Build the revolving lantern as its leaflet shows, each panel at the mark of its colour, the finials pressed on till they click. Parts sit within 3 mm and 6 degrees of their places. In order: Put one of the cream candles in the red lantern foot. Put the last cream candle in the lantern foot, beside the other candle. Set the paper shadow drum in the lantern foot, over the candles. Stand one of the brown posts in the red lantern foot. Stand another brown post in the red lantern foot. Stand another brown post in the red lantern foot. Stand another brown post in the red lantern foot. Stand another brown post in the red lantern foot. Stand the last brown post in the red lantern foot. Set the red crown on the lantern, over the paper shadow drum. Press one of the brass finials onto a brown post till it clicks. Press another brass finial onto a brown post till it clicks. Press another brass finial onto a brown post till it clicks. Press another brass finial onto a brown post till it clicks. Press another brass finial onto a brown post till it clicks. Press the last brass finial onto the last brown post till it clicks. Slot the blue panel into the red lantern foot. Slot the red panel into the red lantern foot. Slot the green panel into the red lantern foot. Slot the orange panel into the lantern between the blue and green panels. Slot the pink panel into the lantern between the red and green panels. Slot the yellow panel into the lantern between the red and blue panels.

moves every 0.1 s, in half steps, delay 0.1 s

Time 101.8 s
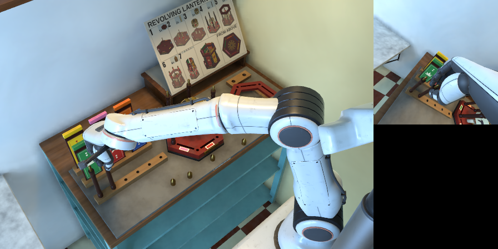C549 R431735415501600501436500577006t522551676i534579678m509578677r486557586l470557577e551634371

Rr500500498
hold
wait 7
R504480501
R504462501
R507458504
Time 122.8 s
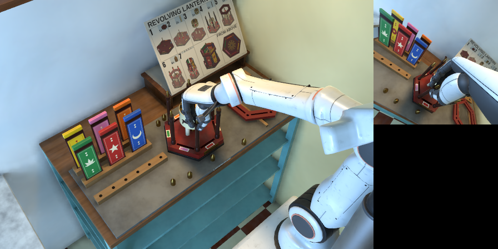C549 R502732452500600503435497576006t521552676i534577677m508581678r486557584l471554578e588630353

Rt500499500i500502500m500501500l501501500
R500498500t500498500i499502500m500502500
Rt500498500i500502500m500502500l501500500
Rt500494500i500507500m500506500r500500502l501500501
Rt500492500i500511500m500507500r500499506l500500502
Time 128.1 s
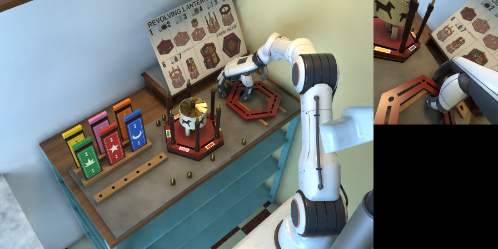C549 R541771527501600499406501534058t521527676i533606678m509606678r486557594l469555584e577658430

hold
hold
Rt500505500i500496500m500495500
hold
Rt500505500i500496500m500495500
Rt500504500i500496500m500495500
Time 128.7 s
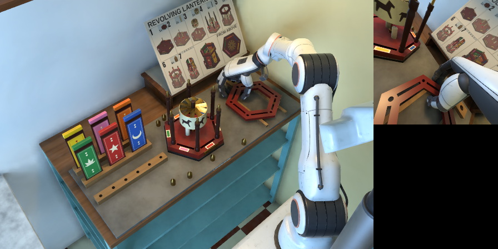C549 R541771527501600500406501534051t522531676i533603678m509602678r486557594l469555584e577658430

Rt500503500i500496500m500495500
Rt500503500i500496500m500495500
Rt500504500i500496500m500495500
Ri500496500m501500500
Rt500504500i500496500
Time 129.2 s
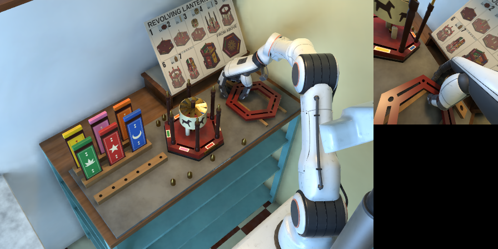C549 R541771527501600500406501534040t522536677i533597678m508596678r486557594l469555584e577658430

Rt500499500i500496500
Rt500506499i500498500m500495499r500500499
Rt501519495i499492498m499489497r500501496l501501497
Rt502531491i498487496m499485495r500500496l501501496
Rt503533489i498485495m499485494r500500496
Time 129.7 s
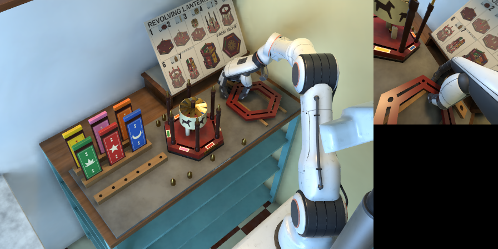C549 R541771527501600500406501534035t522538676i534594678m509594678r486557592l470556583e577658430

Rt503533489i498484495m499484494r500500496l501501496
Rr500500496
Rt503532490r500501496l501501497
Rr500501496l500501497
hold
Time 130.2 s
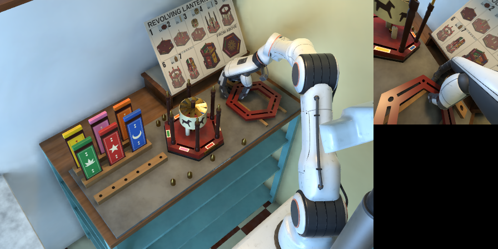C549 R541771527501600500406501534034t522539676i533594678m509594678r486557586l470557577e577658430

Rr500500497l502497500
hold
hold
Rl501499501
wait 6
R501474496
R501446496
R499416498
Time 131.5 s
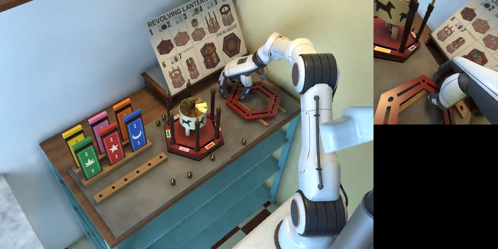C549 R541770527501600500406501534034t522539676i533594678m509594678r486557583l471555577e577658429

R498400499
R489388493500502500500
R480388483498504499500
R465394475498508499500
R453402470499512498500
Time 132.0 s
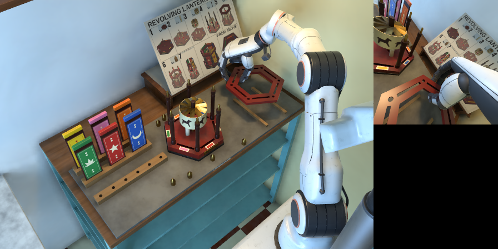C549 R539744526500600500407500536034t522539676i533594678m509594678r486557583l471555577e577649420

R448404466499514498500
R445408462500514500500
R437424456498518501500
R426444449498520499500
R414470444499522498500
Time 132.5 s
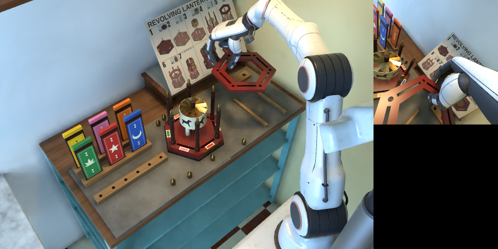C549 R525720517500600500413500548034t522539676i533594678m509594678r486557583l471555577e573639405

R407490440500524500500
R406502438500524500500
R408504438500524500500
R413504440500524500500
R419504445500522500500
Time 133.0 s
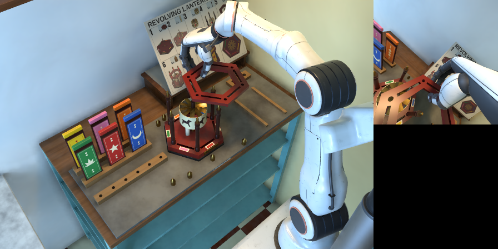C549 R500718501501600499426501567034t522539676i533594678m509594678r486557583l471555577e568634390

R437502458500516500500
R458500471500510500500
R481498485500506500500
hold
hold
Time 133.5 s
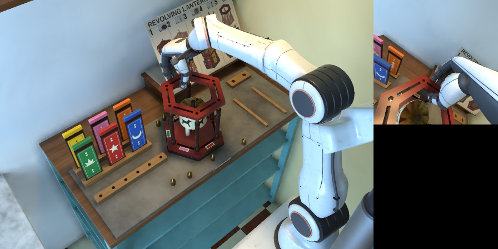C549 R485719492502600500436501577034t522539676i533594678m509593678r486557583l471555577e565633386

hold
hold
hold
R504498499
hold
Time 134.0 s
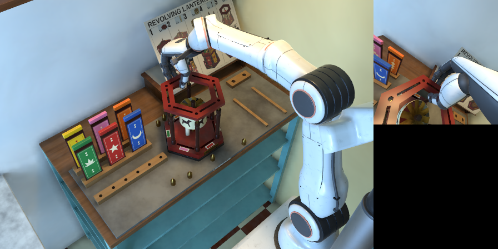C549 R485719492501600500436501577034t522539676i533594678m509593678r486557583l471555577e565633386

hold
R502496499
hold
R502498499
R502504499498498499500
R502512501
R502516501499498498500
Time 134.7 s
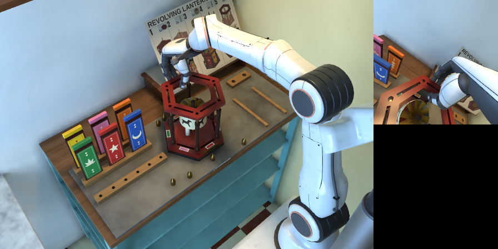C549 R485720492502600499435502576034t522539676i533594678m509593678r486557583l471555577e565633386

R502516499
R501516498499500498500
R501514498
R501508498
hold
